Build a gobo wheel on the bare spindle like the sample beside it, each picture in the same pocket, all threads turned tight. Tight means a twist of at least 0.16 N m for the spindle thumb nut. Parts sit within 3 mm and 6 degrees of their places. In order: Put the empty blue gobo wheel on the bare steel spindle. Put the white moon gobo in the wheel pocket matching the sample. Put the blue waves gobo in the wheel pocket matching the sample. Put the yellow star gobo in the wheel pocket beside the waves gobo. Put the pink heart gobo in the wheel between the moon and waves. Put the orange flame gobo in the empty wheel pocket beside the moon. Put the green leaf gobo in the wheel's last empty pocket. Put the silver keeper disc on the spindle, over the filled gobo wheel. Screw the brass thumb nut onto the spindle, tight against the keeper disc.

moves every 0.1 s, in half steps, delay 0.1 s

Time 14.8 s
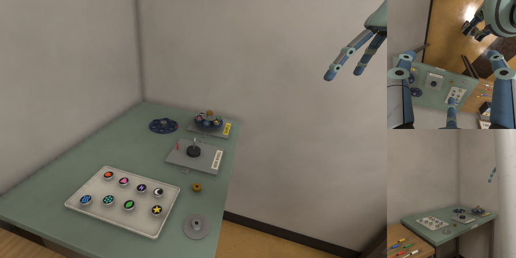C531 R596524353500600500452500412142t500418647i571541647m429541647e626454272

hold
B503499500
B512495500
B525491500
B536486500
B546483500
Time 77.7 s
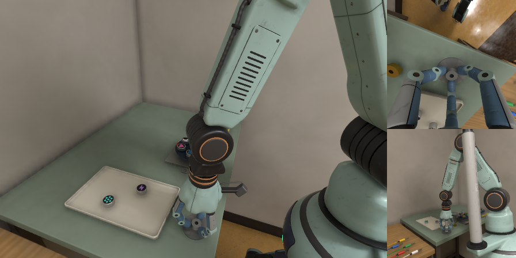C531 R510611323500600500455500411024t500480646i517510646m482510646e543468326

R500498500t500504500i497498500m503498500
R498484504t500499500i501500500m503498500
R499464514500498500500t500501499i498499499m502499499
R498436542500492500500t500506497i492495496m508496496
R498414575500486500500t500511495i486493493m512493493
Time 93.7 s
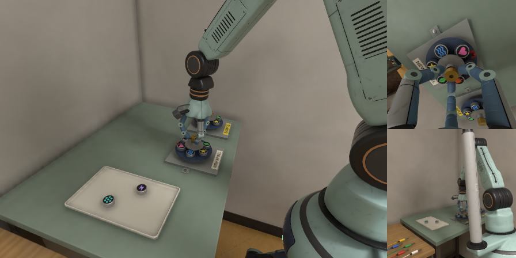C531 R509594392499600500453500588032t500476646i521512646m479512646e553469351

R500500500501384499500
R500500500500382500500
R500500500500382500500
R500500500501380499500
R500500500501382499500
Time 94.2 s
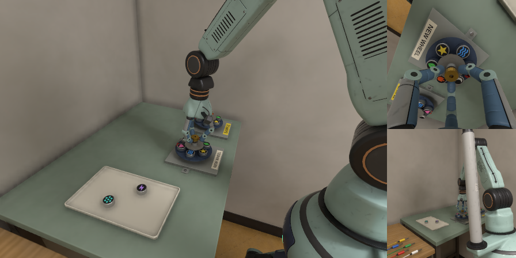C531 R509594393500600500400500498032t500476646i521512646m479512646e553469351

R500500500500382500500
R500500500500382500500
R500500500501382499500
R500500500501380499500
R500500500500382500500
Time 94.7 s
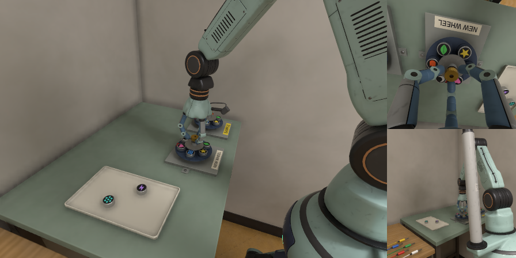C531 R509594393500600500457500410032t500476646i521512646m479512646e553469351

R500500500500384500500
R500500500501386499500
R500500500501396499500
R500500500500412500500
R500500500500448500500
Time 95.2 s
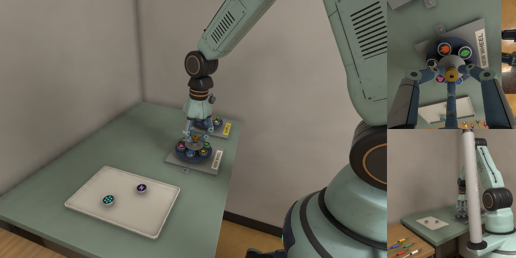C531 R509594392500600500552500415032t500476646i521512646m479512646e553469352

hold
hold
hold
R500500500500506500500t500504500i496498500m504498500
R500500500500514500500
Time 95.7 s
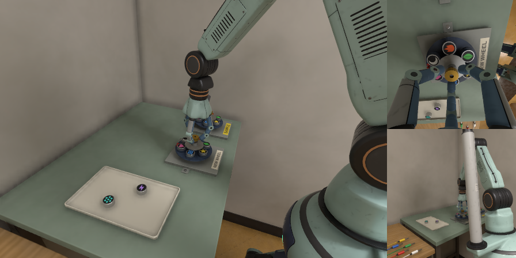C531 R509594393500600500557500418031t500476646i520511646m479512646e553469351

R500500500500526500500t500504500
R500500500500542500500t500504500i496498500m504498500
R500500500499572501500t500499500i500501500
R500500500499602501500t500501500i499500500m500500501
R500500500500616500500t500504498i492497497m505496497
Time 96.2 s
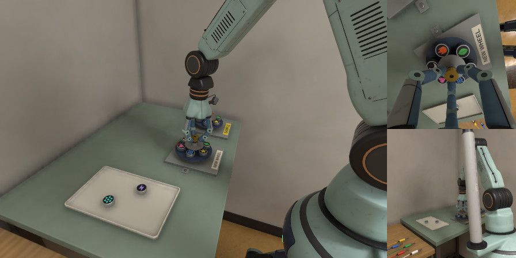C531 R509594392500600500506500400025t500479647i518510647m483511647e553469352

R500500500500618500500t500510496i488493494m511493494
R500500500500618500500t500512494i484491491m515491491
R500500500500618500500t500512495i485492492m514492493
R500500500500620500500
R500500500499618501500m513493493
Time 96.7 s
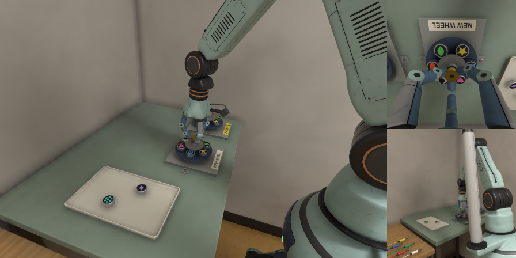C531 R509594393500600501414500450021t500481646i516509646m484509646e553469352

R500500500499618501500
R500500500500618500500
R499500499500618500500
R499500499499618501500
R499500499499618501500
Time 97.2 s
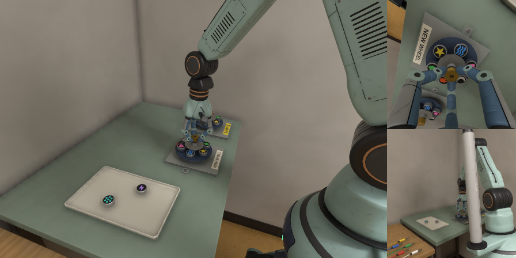C531 R509594393500600500416500555021t500481646i516509646m484509646e553469352

R499500499500618500500
R499500499500618500500
R500500500500620500500
R500500500500618500500
R499500501500618500500i486491492m514494493
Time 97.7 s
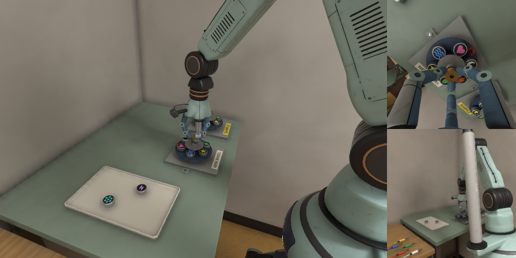C531 R509594392500600500512500599021t500481646i516509646m484509646e553469352

R499500501501618501500
R500500500501620501500
R500500500499620501500
R499500501499618501500
R499500501500618500500
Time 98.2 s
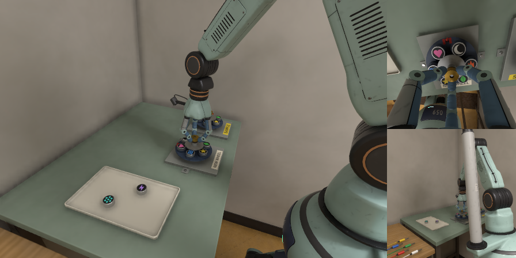C531 R509594392500600500594500533021t500481646i517509646m485510646e553469352

R500500500500614500500
R500500500500604500500
R501500501500588500500
R500500500500552500500
R500500500500518500500t500509496i487494494m511495495
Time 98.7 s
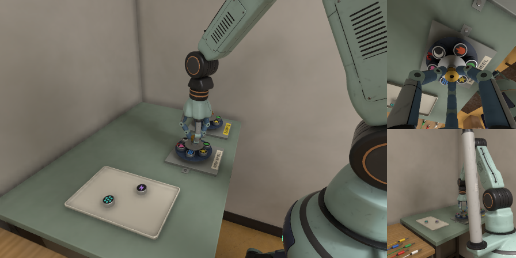C531 R508594392500600500588500452021t500481646i517509646m485510646e553469352

Rt500508497i488495495m509496496
Rt500507497i489495495m508496497
Rt500506497i492496496m506497497
R501500501500494500500t500502499i497498499m502499499
R500500500500488500500t500499500i501500500m499500500
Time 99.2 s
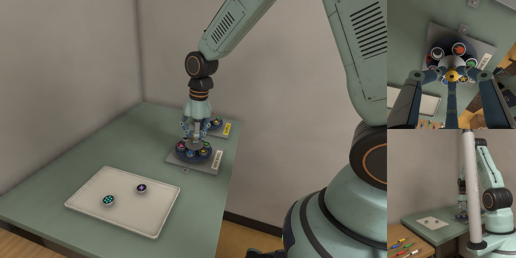C531 R508594393500600500588500453023t500481646i517510646m484510646e553469352

R500500500500476500500t500497500i503501500m498502500
R500500500500458500500t500497500i503501500m498502500
R500500500500426500500
R500500500500398500500
R500500500501386499500t500499500i501501500m499500500
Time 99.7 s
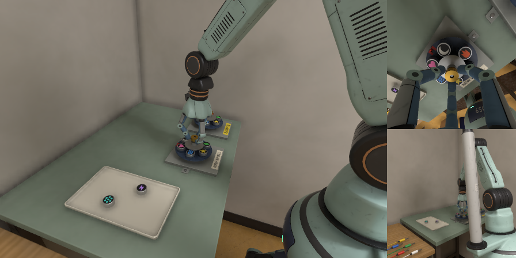C531 R508594392500600500600500506029t500477646i520511647m481512646e553469352

R500500500501384499500t500499500m498500500
R500500500500382500500
R500500500500382500500t500499500
R500500500500380500500
R500500500500380500500
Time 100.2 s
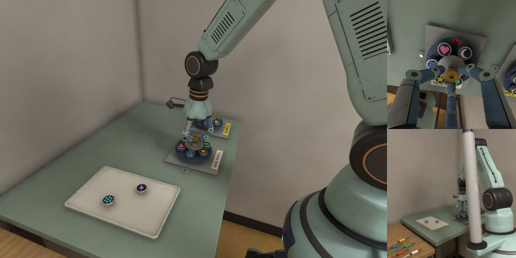C531 R508594392500600500540500592032t500476646i521512647m480512646e553469352

R500500500500382500500
R500500500500382500500
R500500500500382500500
R500500500501382499500
R500500500501382499500
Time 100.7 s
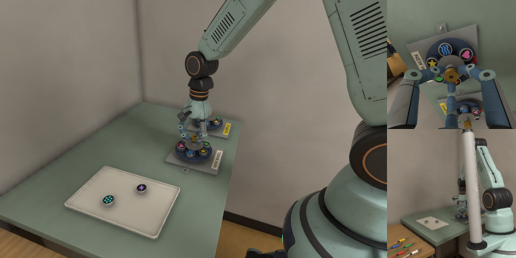C531 R508594392500600500436500577032t500476646i521512647m479512646e553469352

R500500500500380500500
R501500501500382500500
R501500501500382500500
R500500500501382499500
R499500499501380499500
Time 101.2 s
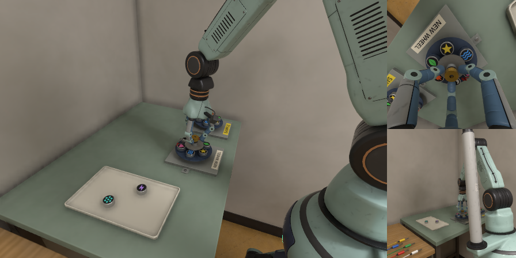C531 R509594393500600500403500477032t500476646i521512647m479512646e553469352

R499500499500382500500
R500500500500382500500
R501500501501382499500
R500500500501382499500
R500500500500382500500
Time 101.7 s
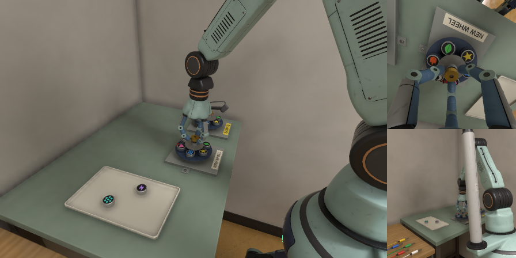C531 R509594392500600500478500403032t500476646i521512647m479512646e553469352

R500500500500384500500
R500500500500394500500
R500500500500414500500
R500500500500448500500
hold
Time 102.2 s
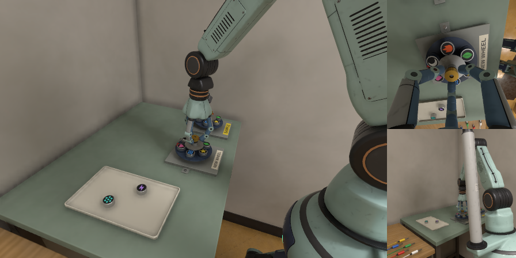C531 R509594392500600500558500418032t500476646i521512647m479512646e553469352

hold
hold
R500500500500506500500t500504500i496498500m504498500
R500500500500514500500
R500500500500526500500i496498500m504497500
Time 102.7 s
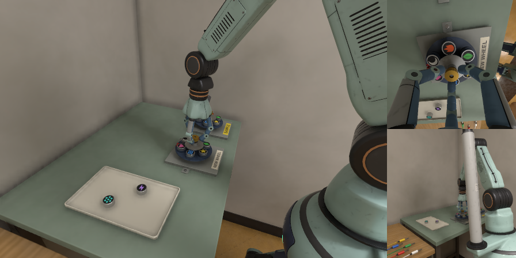C531 R509594392500600500555500416027t500479646i519511647m482511646e553469352

R500500500500540500500t500504500i495498500m504497500
R500500500500572500500t500504500i500500499m500499500
R500500500500602500500t500503499i495497498m505497498
R500500500500616500500t500507496i489494494m510494494
R500500500500618500500t500511494i483491491m515491491
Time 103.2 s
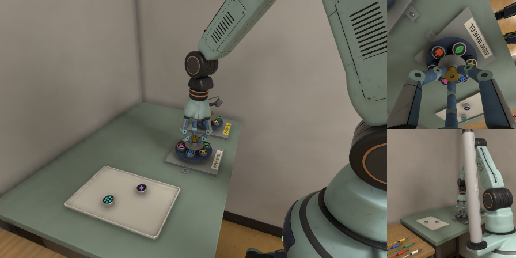C531 R508594393500600500484500401023t500481646i517509647m484510646e553469352

R500500500500618500500i484492492m514492493
R500498500500618500500m513493493
R500498500499618501500
R501498499499620501500m513494493
R501498499500618500500
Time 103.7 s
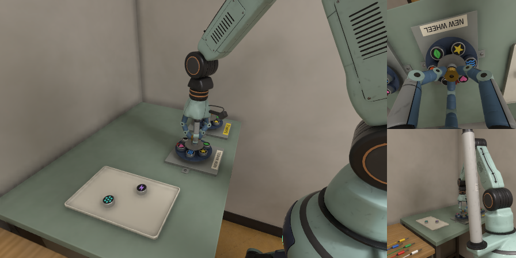C531 R509594393500600500405500470021t500481646i517509646m484509646e553469352

R499500499500618500500
R499498499500618500500
R499498499499620501500
R499500499499618501500
R499498499500620500500
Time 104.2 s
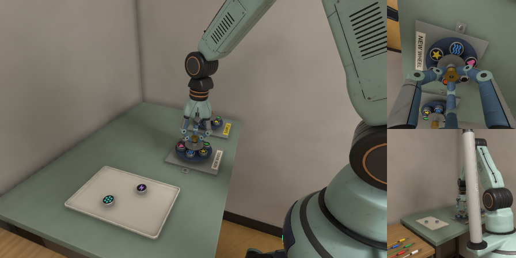C531 R509594393500600500430500571021t500481646i516509646m484509646e553469352

R499498499500620500500
R497498500500618500500
R499498501500618500500i486491493m515495493
R499498501501620501500
R497498500501618501500
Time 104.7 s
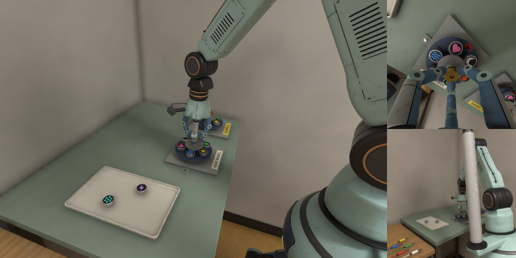C531 R509594392500600500534500594021t500481646i517509646m484509646e552469352

R497500500499616501500
R499500501499618501500
R499498501500620500500
R499498501500618500500
R499500501500616500500
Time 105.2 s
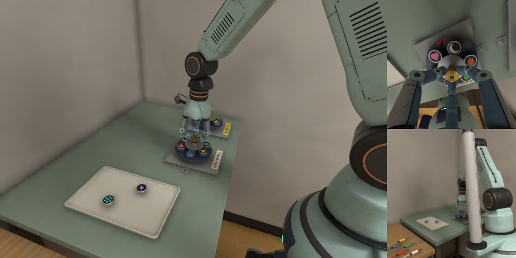C531 R509594392500600500599500513021t500482645i517509647m485510646e552469352

R500500503500606500500
R500498503500588500500
R501498501500552500500
R501500501500518500500
hold
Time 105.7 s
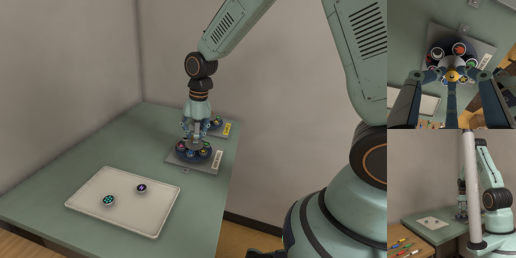C531 R508595392500600500587500451021t500482645i517509647m485510646e552469352

hold
R501498501500494500500t500507497i488494494m510495495
R501498501500486500500t500502499i496498498m503498498
R501500501500472500500t500499500i501500500m499501500
R500500500500456500500t500497500i503501500m498502500
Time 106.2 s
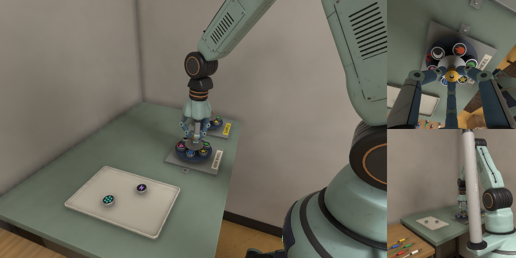C531 R508594392500600500592500460023t500481646i517510647m483509646e552469352

R500500500500426500500t500497500i503501500
R500500500500398500500
R500500500500384500500t500499500m500501500
R500500500500384500500i502501500m498501500
R500500500500382500500t500499500
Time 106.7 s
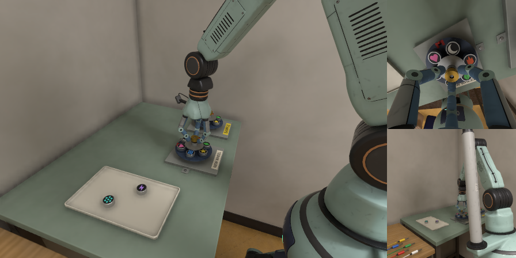C531 R508594392500600500588500547029t500478646i520511647m481512646e552469352

R500500500500380500500
R500500500500380500500
R500500500500382500500t500499501
R500500500500382500500m499500501
R500500500500382500500
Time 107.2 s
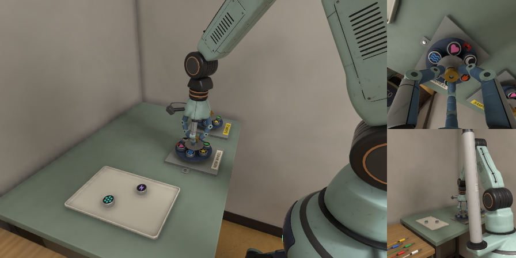C531 R508594392500600500497500600032t500476646i521512647m480512646e552469352

R500500500500382500500
R500500500500382500500
R500500500500380500500
R500500500500382500500
R500500500500382500500
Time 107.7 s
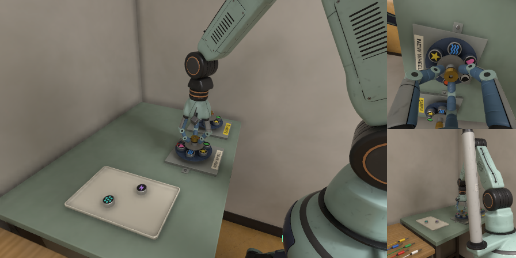C531 R508594392500600500409500541033t500476647i521512647m479512647e552469352

R500500500501382499500
R500500500501382499500
R500500500500382500500
R500500500500382500500
R500500500500382500500
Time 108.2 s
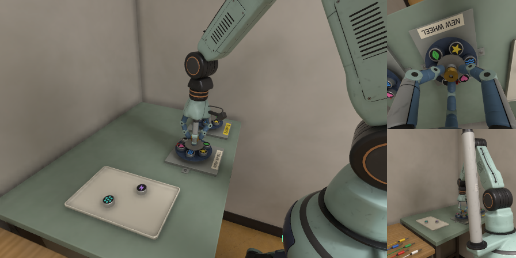C531 R508594392500600500422500437033t500476647i521512647m479512647e552469352

R500500500500380500500
R500500500500380500500
R500500500501382499500
R500500500501384499500
R500500500500394500500
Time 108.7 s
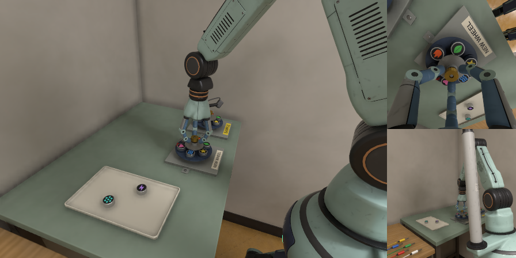C531 R508594392500600500521500402033t500476647i521512647m479512647e552469352

R500500500500414500500
R500500500500448500500
hold
hold
hold
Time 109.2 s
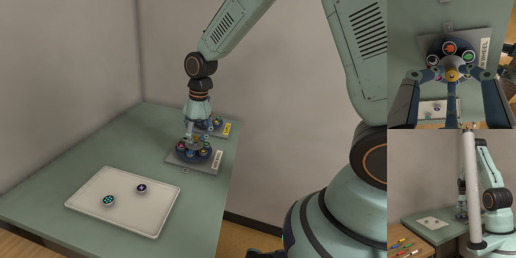C531 R508594392500600500559500419033t500476647i521512647m479512647e552469352

R501500501500506500500t500505500i495498500m505497500
R501500501500514500500
R500500500500526500500t500505500i495498500m505497500
R500500500500542500500t500505500i495497500m501499500
R500500500500572500500t500503499i497498499m504497498
